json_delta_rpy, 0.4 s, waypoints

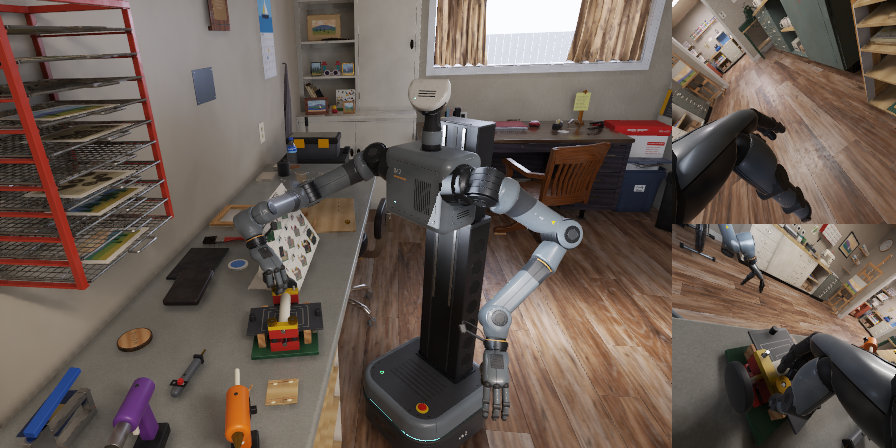R 593 -111 865, 0 0 -100, -7 100 0, 32, tips 17 23 124, 26 71 124, 6 71 124, -13 40 67. L 240 435 635, 0 0 -100, -71 -70 0, 96, tips 17 13 122, 29 -106 123, 6 -107 125, -18 -107 121. Base. Camera 1057 925 1568, -51 -76 -41, -82 57 -4

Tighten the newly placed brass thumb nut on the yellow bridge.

{"right": {"position": {"x": -0.5, "y": -0.5, "z": -1.9}, "rotation": {"roll": -0.1, "pitch": 0.1, "yaw": -0.1}, "grip": 0.32, "thumb": {"thumb_x": -0.2, "thumb_y": 0.6, "thumb_z": 0.0}, "index": {"index_x": -0.4, "index_y": -0.1, "index_z": 0.0}, "middle": {"middle_x": 0.0, "middle_y": 0.5, "middle_z": 0.1}, "ring": {"ring_x": -0.1, "ring_y": 0.0, "ring_z": 0.1}}, "left": {"position": {"x": 0.2, "y": 0.2, "z": -0.3}}}
